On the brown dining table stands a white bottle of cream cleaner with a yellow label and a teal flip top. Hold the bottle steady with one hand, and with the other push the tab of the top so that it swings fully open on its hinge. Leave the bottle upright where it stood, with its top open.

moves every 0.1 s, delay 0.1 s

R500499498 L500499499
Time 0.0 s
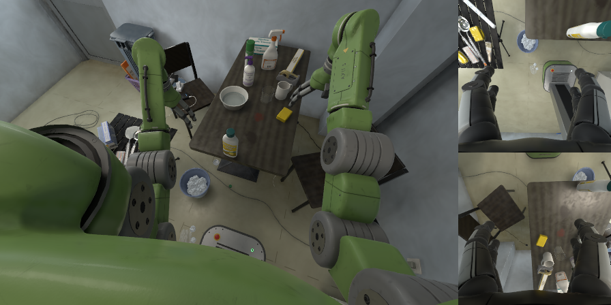C561 R575623366500600500405500531126t518426647i518574647m482574647r482426647e562580292 L446637363500600500595500469126t518574647i518426647m482426647r482574647e454601291

Lt500492503i500504502m500504502r500496502
Lt500463510i500514506m500514506r500481507
Lt500431507i500537510m500537510r500458510
Lt500410489i500557507m500557507r500447507
Lt500424476i500545504m500545504r500451502
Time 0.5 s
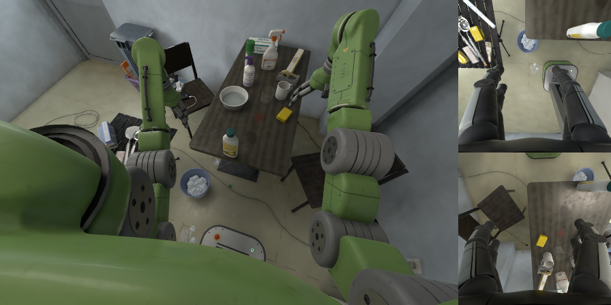C561 R575623366500600500405500531126t518426647i518574647m482574647r482426647e562580292 L446637364500600500595500469032t518506655i518458656m482458656r482539656e454601291

L501499498t500457479r500470499
Li500513499r500493500
Lt499485489i500520498m500509498r500498499
Lt495495495i500527489m500516489r500495492
Lt488510500i500525472m500509473r500489474
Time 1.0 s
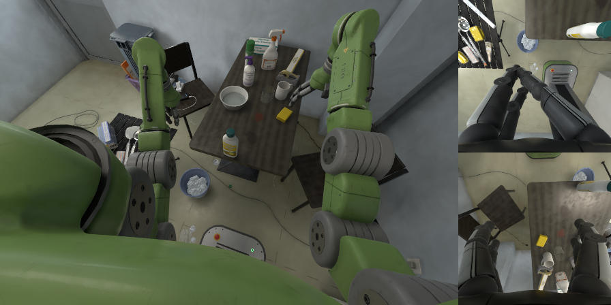C561 R575623366500600500405500531126t518426647i518574647m482574647r482426647e562580292 L446637363500600500595500469000t518477644i518469658m482488655r482512656e454601291

Lt484521501i500521457m500501459r500498459
Lt487522502i500514461m500494463r500502463
Lt495512501m500495476r500505475
Lt498505500i500495493m500498493
Lt499501500i500497497m500498497
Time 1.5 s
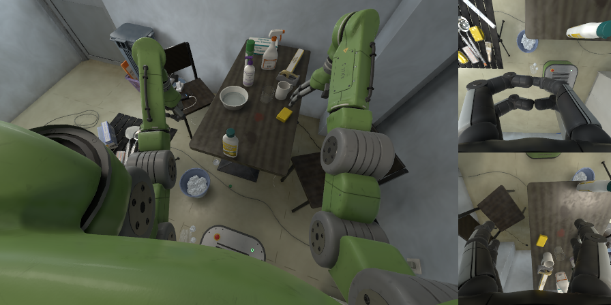C561 R575623366500600500405500531126t518426647i518574647m482574647r482426647e562580292 L446637363500600500595500469000t501500646i518489614m482490610r482510610e454601291

Lt499500500i500499496r500501498
R499501498502500499500t500506500i500494500m500494500r500506500 L502500498501503499500t499500500i500500496r500501499
R496503496505500497500t500512500i500489500m500489500r500511500 L506501497502507497500i500501497m500499499
R492505493508501496500t500505501i500493502m500493502r500507502 L510503495504512495500t500499500
R489507490510502494500t500515503i500477504m500477504r500523504 L512503494505515493500t500500501i500501499
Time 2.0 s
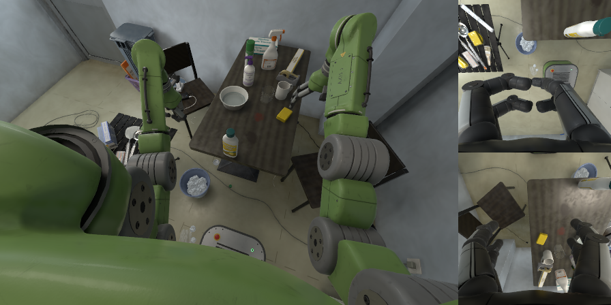C561 R574624365503600505405501532114t518435647i518565647m482565647r482435647e561583290 L448638363503600502593498462000t500501646i518488609m482489608r482511608e454602290

R485511488511502492500t500500499i500498499m500498499r500502499 L513504493505517493500t500499501
R480515487510502491500i500502497m500502497r500498497 L514504494506518493500
R476517485509503491500t500496498i500508497m500508497r500492497 L514504495506518493500
R473519484508503491500t500511501i500485501m500485501r500515501 L514503495506517493500
R472521484508503491500t500502500i500501500m500501500r500499500 L515504494506517493500
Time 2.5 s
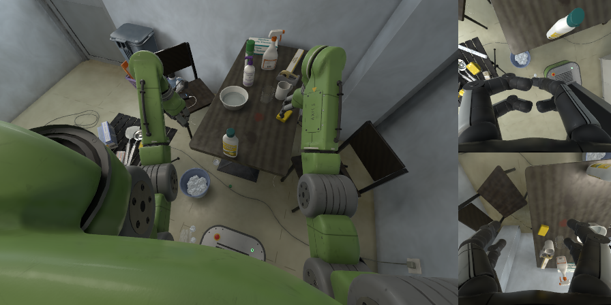C561 R563632359520595524408510537103t518440647i518558647m482558647r482442647e551603273 L456640361518598510573493432000t500500647i518489608m482489608r482511609e454609285

R471521484508502491500e490515485 L514504494506517493500e500515495
R470521483509502491500 L514503494507517493500
R469521483510501491500 L514502494507517494500
R469521484510500491500t500499500e494514483 L514502493507517494500e500505491
R469522486509499492500 L514503493508517494500
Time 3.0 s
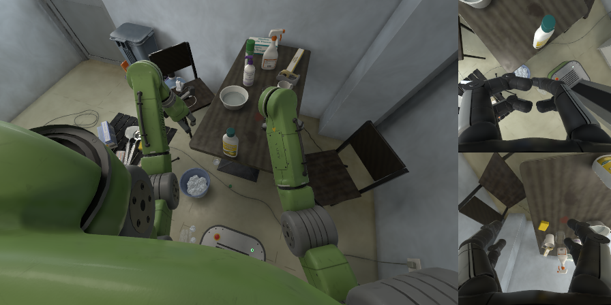C561 R549641352534587537411517542107t518439647i518562647m482562647r482438647e545612260 L463641359531594513551495414000t500500647i518489608m482489608r482511609e454614282

R469522487510498492500 L514503493508517494500
R469522489511498493500 L515503493508517494500e501506492
R469520491512497494500e497511490 L515502493508517494500e501505492
R470520492512496495500 L514502493509516494500
R472519493512495495500 L514501493509516494500
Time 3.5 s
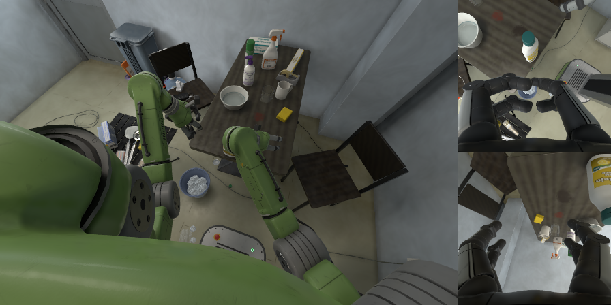C561 R532652348543573553412521543108t518438647i518562647m482562647r482438647e541621248 L471643356545588515522505403000t500500647i518489608m482489608r482511609e454618277

R472520494512495496500 L514502492509516494500
R472519497512495498500 L514501492510516493500
R473518498513495499500 L514501492510515493500
R474517499513494499500 L514501493510515493500
R474518500512493500500 L515501492511515494500
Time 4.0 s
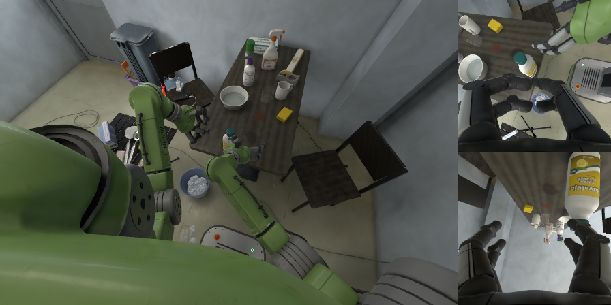C561 R517662347542556571410517540108t518438647i518562647m482562647r482438647e540627243 L479644353559579515495522403000t500500647i518489608m482489608r482511609e455622273

R474517501512493501500 L514501492511515494500
R474517501512493502500 L514500491511515493500
R475517501511492503500 L514500491511514493500
R475518502510491504500 L514500491512514493500
R478516501509492504500 L513500492511513493500
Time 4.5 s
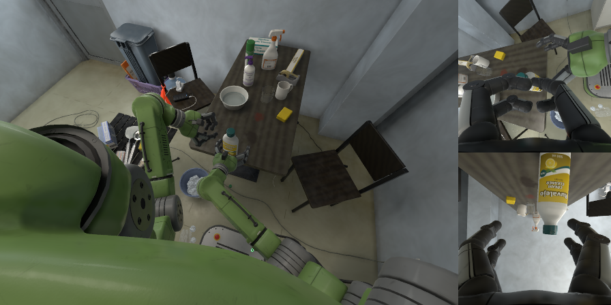C561 R503671348531541586405507530108t518438647i518562647m482562647r482438647e539633241 L486644349572569513474543414000t500500647i518489608m482489608r482511609e455627270

R482512500507494504500 L510500493508510494500
R490507500504496503500 L506499496505506496500
L503499497
R500499499
hold
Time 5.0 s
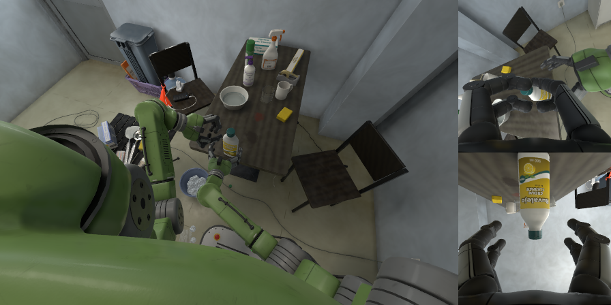C561 R496676349522534591403500523108t518438647i518562647m482562647r482438647e538636241 L490644347578562510467554423000t500500647i518489608m482489608r482511609e456629268

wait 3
R501498499 L501499498
Re503505498
R501499498
hold
hold
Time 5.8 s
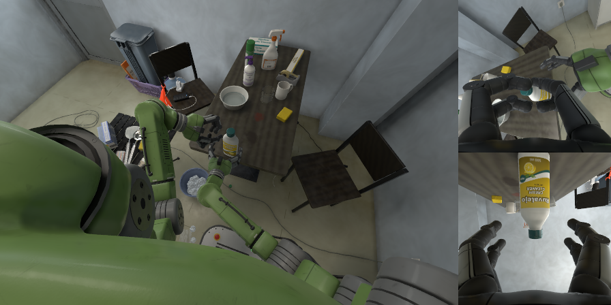C561 R496675349522535591403500523108t518438647i518562647m482562647r482438647e538636241 L490644347578562510467554423000t500500647i518489608m482489608r482511609e456629268

R500500499
R500504499e501508499 L500504499e500507500
R501512499e501515499 L501512499e500515500
R501520499e501522499 L501520498e500522500
R500524499e500526500 L501524499e500526500
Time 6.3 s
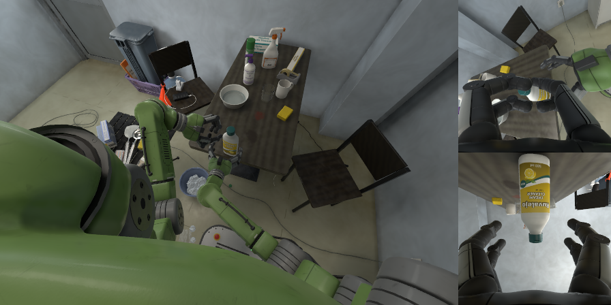C561 R497675349522535591403500523108t518438647i518562647m482562647r482438647e538636241 L490643347578562510467554423000t500500647i518489608m482489608r482511609e456628268

R500529499e500527500 L500529499e500528499
R501529499e500525500 L500529499e500526499
R501527499e500524500 L501527498e500524499
R500523499e500524500 L501523498e500524499
R500519499e501523499 L501519498e500523500
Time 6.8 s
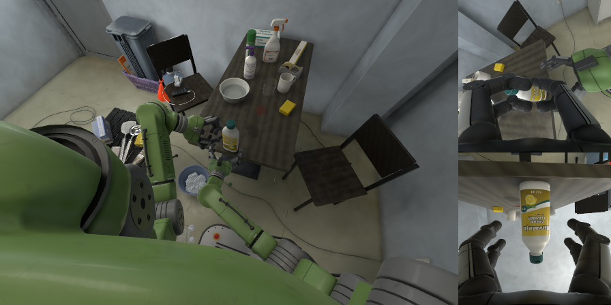C561 R497678349522535591403500523108t518438647i518562647m482562647r482438647e538636241 L490646347578562510467554423000t500500647i518489608m482489608r482511609e456629268

R501513499e502520498 L500513499e500519502
R501506498 L500506499
hold
hold
hold
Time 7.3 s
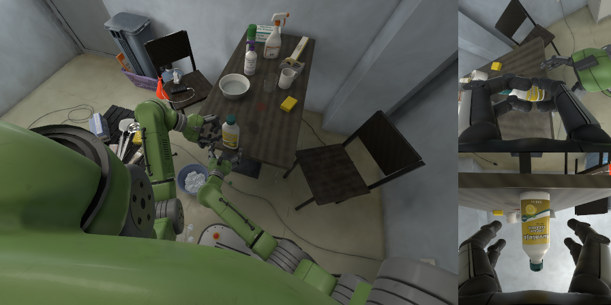C561 R496676349522534591403500523108t518438647i518562647m482562647r482438647e538638241 L490644347578562510467554423000t500500647i518489608m482489608r482511609e456630268

hold
R503501514t500503500i500498500m500498500r500502500 L501500499
R506503530t500506500i500496500m500496500r500504500
R509504540501500500500t500505500 L501501501
R510504541i500496500m500496500r500504500 L501501502
R511504539t500501500i500496500m500496500r500504500 L502502503
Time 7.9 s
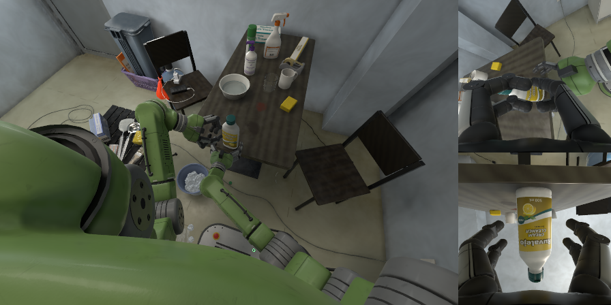C561 R498677359522534591403500524100t518443647i518559647m482559647r482441647e535637247 L490644347578562510467554423000t500500647i518489608m482489608r482511609e456630269

R510504535t500501500i500496500m500496500r500504500 L503502503
R508503527t500502500i500496500m500496500r500504500 L503502503
R506501519t500503500i500496500m500496500r500504500 L503501504
R504501511t500503500i500496500m500496500r500504500 L503501505
R502500505t500503500i500496500m500496500r500504500 L503502505501500501500
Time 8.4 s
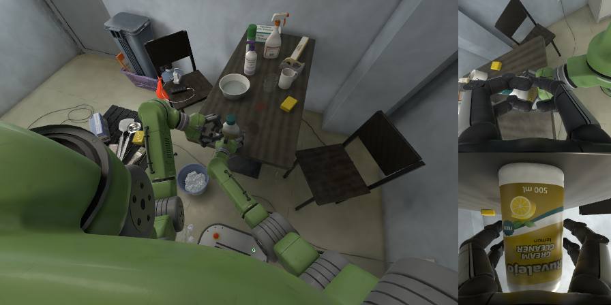C561 R503679377522533592403500523091t518446647i518553647m482553647r482447647e530634259 L492646349578562510467554423000t500500647i518489608m482489608r482511609e455630271

Rt500503500i500496500m500496500r500504500 L503503505
Rt500503500i500496500m500496500r500504500 L503504506
R501500499t500503500i500496500m500496500r500504500 L503503507
Rt500503500i500495500m500495500r500505500 L504503506
Rt500503500i500495500m500495500 L504503506
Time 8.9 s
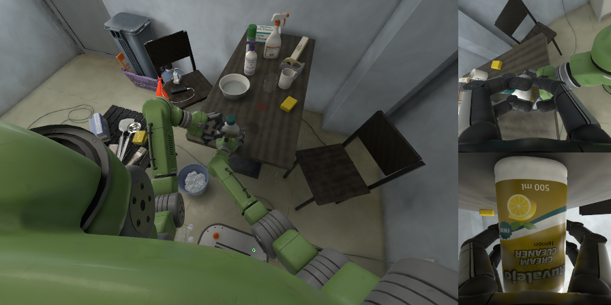C561 R503679378522534592403500523081t518450647i518548647m482548647r482452647e530634260 L493648353577563510466554423000t500500647i518489608m482489608r482511609e455631273

Rt500504500i500495500m500495500r500505500 L503503506
Ri500495500m500495500r500505500 L503503506
Rt500503500i500495500m500495500r500505500 L503503506
Rt500504500i500495500m500495500r500505500 L503503505
Rt500505500i500495500m500495500r500505500 L503502504
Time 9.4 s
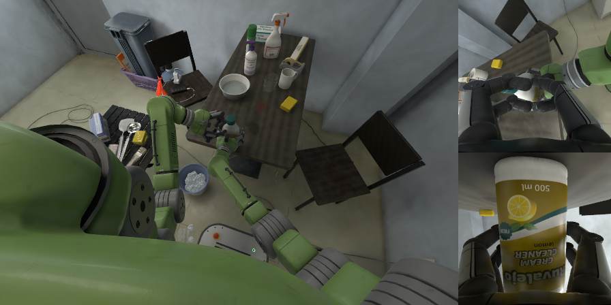C561 R503679378522534592403500523068t518456647i518540647m482540647r482460647e530634260 L494650357577563510466554423000t500500647i518489608m482489608r482511609e455631277

Rt500505500i500495500m500495500r500505500 L503501504
Rt500505500i500495500m500495500r500505500 L502501503
Rt500499500i500495500m500495500r500505500 L502501503
Rt500499500i500495500m500495500r500505500 L502501502
Ri500499500m500495500r500505500 L501501501
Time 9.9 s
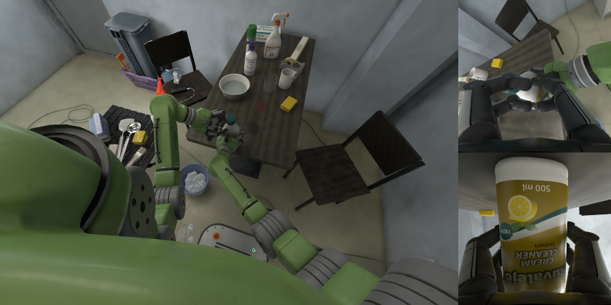C561 R503679378522534592403500523058t518460647i518533647m482533647r482467647e530634260 L495651360577563510466554423000t500500647i518489608m482489608r482511609e455631279

Rm500494500r500506500
Rm500494500r500501500
Rm500494500
Ri500499500m500499500r500501500
Rt500513498i500482495m500483494r500520494
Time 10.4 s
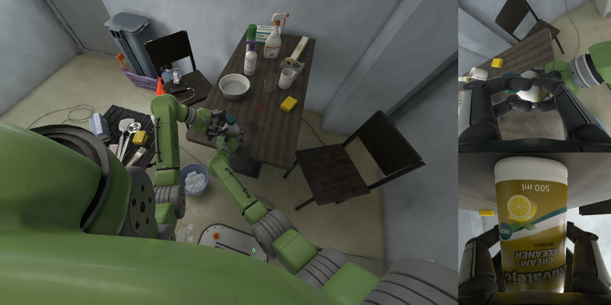C561 R503679378522534592403500523058t518459647i518533647m482526647r482470647e530634260 L495651360577563511467554423000t500500647i518489608m482489608r482511609e455631279

Rt500526494i500465487m500468486r500536485 L501499500
Rt500534490i500455479m500459478r500542479 L504498505
R500501499i500456479m500462481r500531486 L506498509
Rt500527492m500464483r500524492 L507498512
Rm500465484r500522493 L506497511
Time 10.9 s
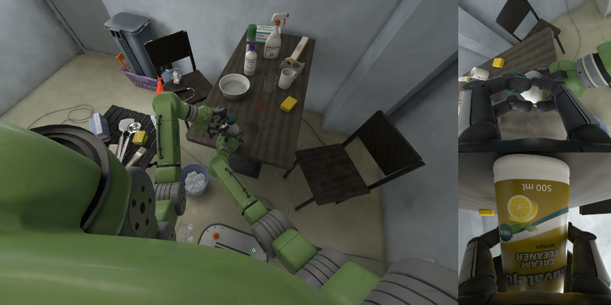C561 R503679378522533592403500523044t518468644i518528645m482519642r482486639e530634260 L497651363577563510466554423000t500500647i518489608m482489608r482511609e455631281

Rm500465485r500523492 L504495508
L502494504501500500500
L501493501
L501491500t501496498
L501491500t501495498
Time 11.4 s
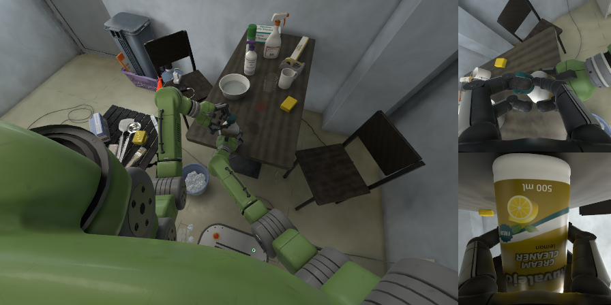C561 R503679378522534592403500523044t519468644i518528645m482520642r482485641e530633260 L498649366577563510466555423000t500504648i518489608m482489608r482511609e455630285

L501491500t501494497
L502490500
L502488501t501492497
L502487502
L503489504t500492497
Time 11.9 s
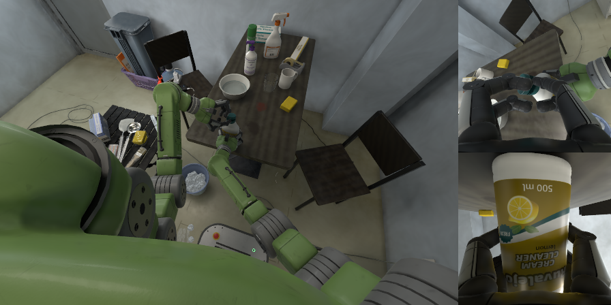C561 R503679378522534591403500523043t519468644i518527644m482520642r482485641e530633260 L499644367577563511466555423000t501501647i518489608m482489608r482511609e455628286

Ri500460481m500465485r500523493 L504490508t500499499
L506490512t499503501
R501500498 L508493515
L508496517
R501499498 L508500517
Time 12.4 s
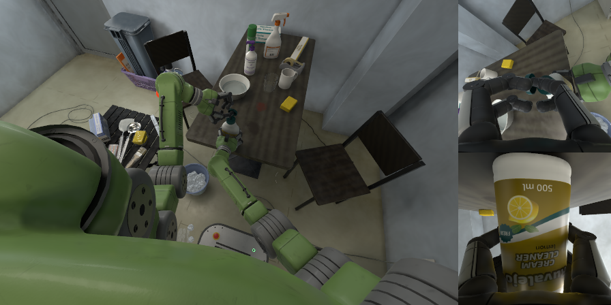C561 R503679378522533592403500523043t519468644i518527644m482520642r482485642e530634260 L501640373577562510466555423000t500499646i518489608m482489608r482511609e456625293

L507503514
L505504510
L504505507
hold
L501499499
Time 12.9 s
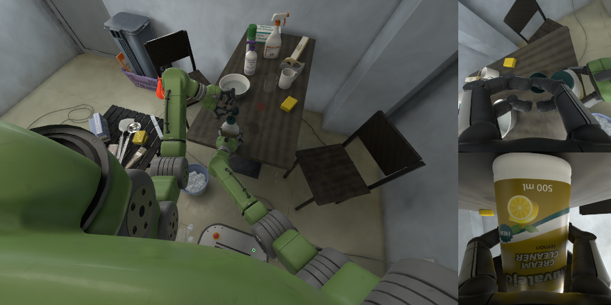C561 R503679378522533592403500523043t519468644i518527644m482520642r482484642e530634259 L504642380577562510466555423000t500499646i518489608m482489608r482511609e457624299

Rt500526492i500458479m500466485 L498490493t500501501
Ri500459480 L495482486
L491482476
L488486468
L485491461
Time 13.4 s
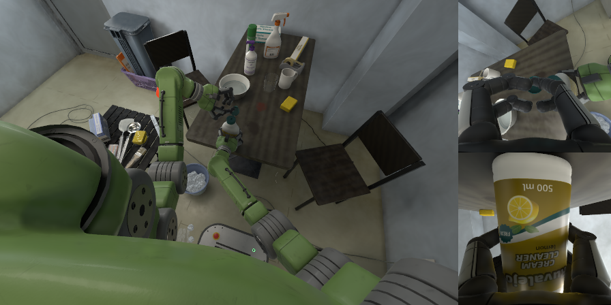C561 R503679378522533592403500523043t519469644i518527644m482520642r482484642e530634259 L500636371577563511467555423000t500500647i518489608m482489608r482511609e456624292

L484495460
L490498473
L497499489
Rm500466486r500523493
hold
